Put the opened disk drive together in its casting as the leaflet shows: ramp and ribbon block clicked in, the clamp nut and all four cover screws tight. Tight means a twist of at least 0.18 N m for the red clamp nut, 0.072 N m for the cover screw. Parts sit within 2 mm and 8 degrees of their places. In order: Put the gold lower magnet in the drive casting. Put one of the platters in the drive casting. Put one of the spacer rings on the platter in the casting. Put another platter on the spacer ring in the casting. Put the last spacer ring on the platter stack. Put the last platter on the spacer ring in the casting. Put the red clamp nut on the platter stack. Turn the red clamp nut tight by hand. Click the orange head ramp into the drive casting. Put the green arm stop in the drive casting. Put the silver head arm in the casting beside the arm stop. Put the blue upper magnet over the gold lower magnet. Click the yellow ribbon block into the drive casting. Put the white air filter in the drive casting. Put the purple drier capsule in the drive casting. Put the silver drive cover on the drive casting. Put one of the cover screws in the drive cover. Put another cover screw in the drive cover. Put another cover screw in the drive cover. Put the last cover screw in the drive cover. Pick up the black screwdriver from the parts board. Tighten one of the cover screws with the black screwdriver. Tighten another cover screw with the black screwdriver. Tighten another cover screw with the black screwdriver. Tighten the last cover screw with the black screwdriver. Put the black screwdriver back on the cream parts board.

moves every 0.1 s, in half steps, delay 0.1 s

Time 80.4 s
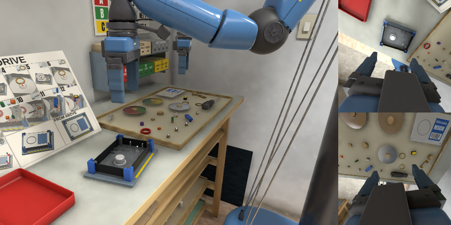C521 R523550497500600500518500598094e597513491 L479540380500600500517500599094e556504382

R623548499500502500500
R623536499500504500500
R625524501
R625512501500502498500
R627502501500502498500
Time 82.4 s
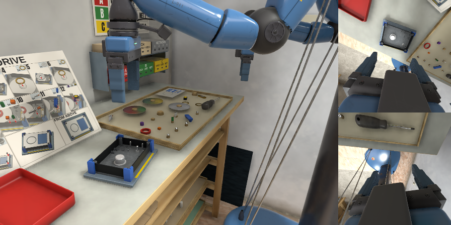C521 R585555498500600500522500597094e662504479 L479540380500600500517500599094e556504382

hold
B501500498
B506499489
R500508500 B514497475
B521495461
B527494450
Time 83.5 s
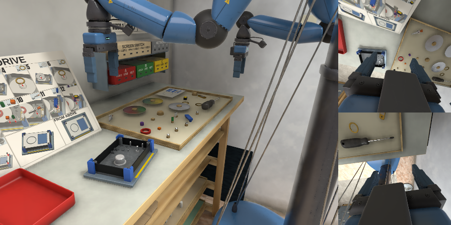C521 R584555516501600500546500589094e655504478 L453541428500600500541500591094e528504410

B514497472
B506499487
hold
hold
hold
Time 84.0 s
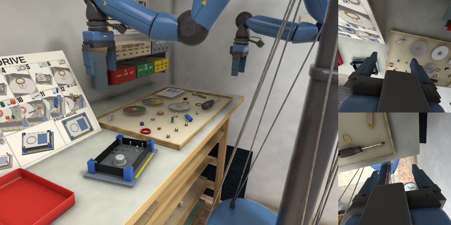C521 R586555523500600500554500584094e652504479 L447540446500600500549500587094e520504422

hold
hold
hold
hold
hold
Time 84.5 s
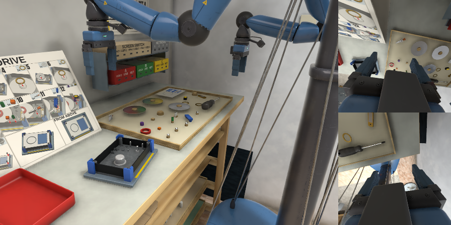C521 R586555522500600500553500584094e653504478 L447540446500600500549500587094e520504422

hold
R502502499 L514506509500502500500
R500502500 L528510524500504500491
L550522544500506500500
L568530562500508500483
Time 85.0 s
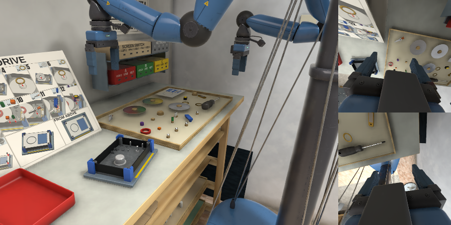C521 R586554522500600500553500584094e652504478 L450540448500600500550500587094e522505423

L585534573500510500500
L594536577500512500484
L595538579500512500500
L595538579502512499492
L593538580502512499500
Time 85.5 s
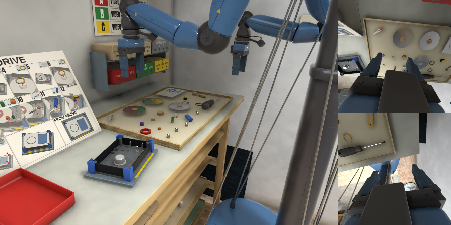C521 R586554522500600500553500584094e653504479 L472547468499600499558501581070e537510426

L594538582502512499492
L594538582502512499500
L594536582500510500493
L594536582500510500500
L594538582501512497500
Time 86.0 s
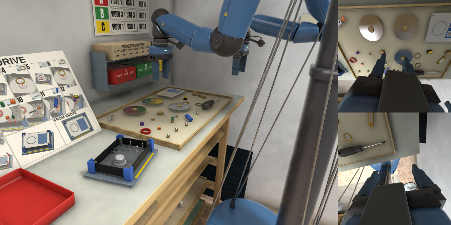C521 R586554522500600500553500585094e653504479 L498556491499600499567501575047e547512429

L594538582501512497500
L594538582502512499500
L594536582502512499500
L594536582502512499500
L590534579502512499500
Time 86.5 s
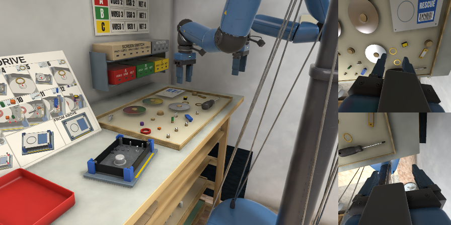C521 R586554522500600500553500585094e653504479 L524564513500600499575501567047e552510439

L586534575502510499500
L568530562502508499500
L548528545502506499500
L526530525502504499500
L510530511
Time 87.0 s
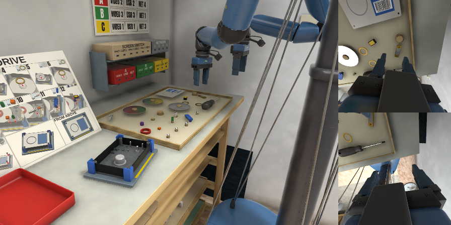C521 R586554522500600500553500585094e653504479 L544571531500600499580501560047e556504453

L501522502
hold
hold
hold
hold
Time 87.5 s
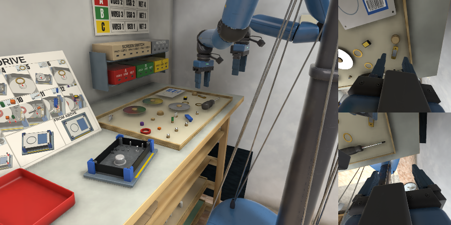C521 R586554522500600500553500584094e653504479 L546574532500600500581500559047e557503454

hold
hold
L500510500
L498514501
hold
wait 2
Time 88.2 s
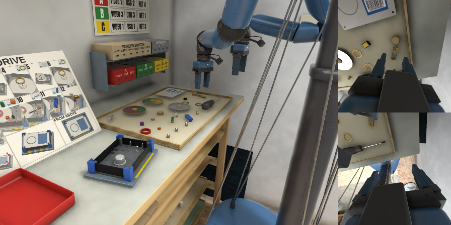C521 R586554522500600500553500585094e653504479 L545575532500600500581500559047e556503454

L504522498500500500484
L504536495500502500480
L503540494
L503540496500502500500
L502536499
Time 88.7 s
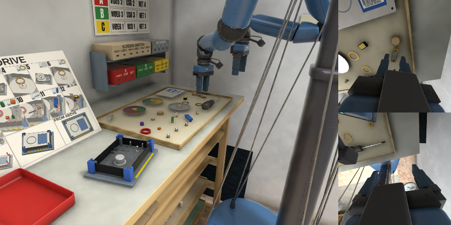C521 R586554522500600500553500585094e653504479 L546581532500600500581500558027e556503455

L502530499
L502526499
L500522500
hold
L500510500
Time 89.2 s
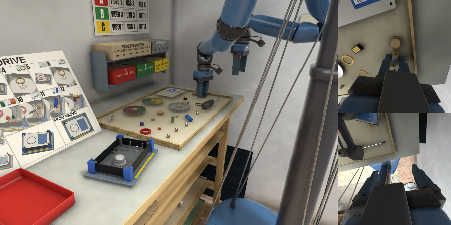C521 R586554522500600500553500585094e653504479 L546587531500600500581500558027e556501457

hold
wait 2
L499508498500500500481
hold
hold
L500506500
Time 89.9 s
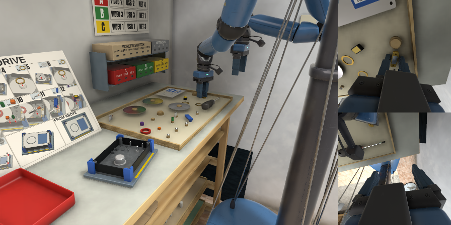C521 R586554522500600500553500585094e653504479 L546587531500600500581500558022e556501457

hold
hold
hold
hold
L500492500
L500472500
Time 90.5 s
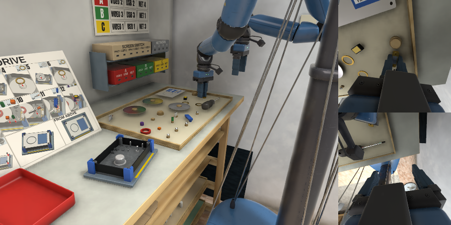C521 R586554522500600500553500585094e653504479 L546586531500600500581500558016e556501457

L497450495
L492440480500498500500
L473458444500492500500
L455484408500486500500
L445500389497484499500
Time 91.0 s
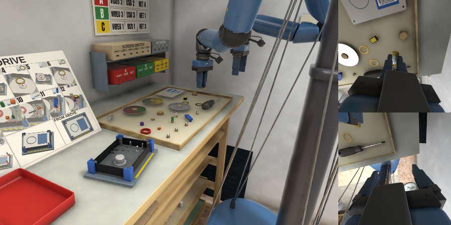C521 R586554522500600500553500585094e652504479 L542573523500600501579500561016e557507447

L441506382497484499500
L440510380498484501500
L440510380498484501500
L441510382498482501500
L442510379500482500500
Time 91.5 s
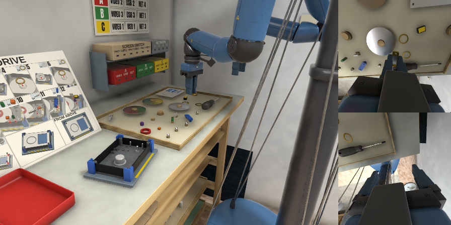C521 R586554522500600500553500584094e652504478 L527572491501600500569499572016e558515420

L442508379498484501500
L440508380499484503500
L440510380499482503500
L440510380498482501500
L440510380498484501500
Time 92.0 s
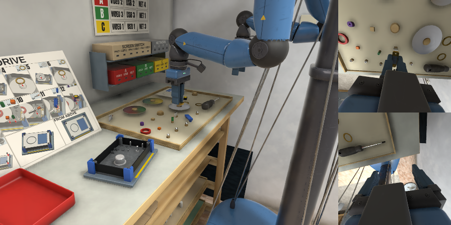C521 R586554522500600500553500585094e652504478 L511572458500600501556499583016e568515403

L440510380498484501500
L440510380496484502500
L440508380496482502500
L440508380498482501500
L441508382498484501500
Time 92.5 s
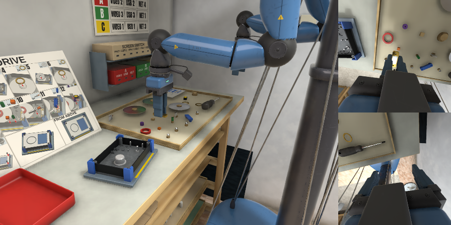C521 R586554522500600500553500585094e653504478 L496572426500600501543499590016e574515405

L445510389496486502500
L450508400496486502500
L462510423497488499500
L474514446497492499500
L483520468498496501500
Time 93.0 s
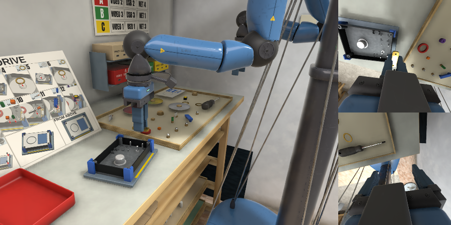C521 R586554522500600500553500584094e652504479 L484572400500600500531499595016e564516409

L492522484
L497524495
L499524498
L500518500
hold
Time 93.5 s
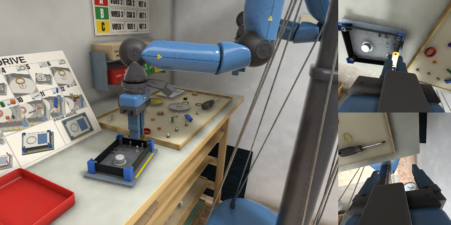C521 R586554522500600500553500585094e653504479 L482577397500600500530500595016e561515408

hold
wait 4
L499514498500498500500
L499518498
L498520496500498500500
L498518496500498500500
